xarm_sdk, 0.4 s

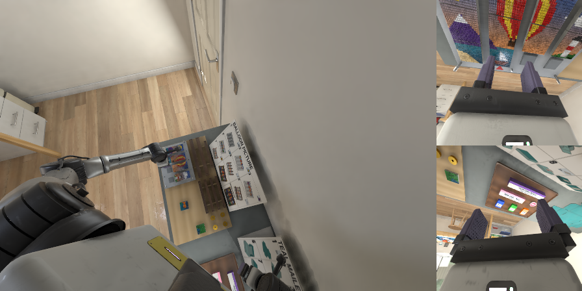R 75 -209 1077, -20 7 -98, -7 -100 -6, 94. L 246 426 889, 0 1 -100, -64 -77 -1, 51. Base. Camera 207 31 1795, 30 20 -93, 56 -83 0
right.set_servo_cartesian([74.9, -209.3, 1077.0, -176.5, 12.0, -3.2])
right.set_gripper_position(850)
left.set_servo_cartesian([246.1, 426.2, 888.7, -179.6, 0.2, -39.7])
left.set_gripper_position(461)
base.move(0.0, 0.0, 0.0)

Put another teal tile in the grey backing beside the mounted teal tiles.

right.set_servo_cartesian([74.4, -210.4, 1077.2, -176.6, 12.0, -3.2])
left.set_servo_cartesian([188.1, 330.8, 895.9, -179.9, 0.2, -40.4])
base.move(-0.1, -0.1, 0.0)
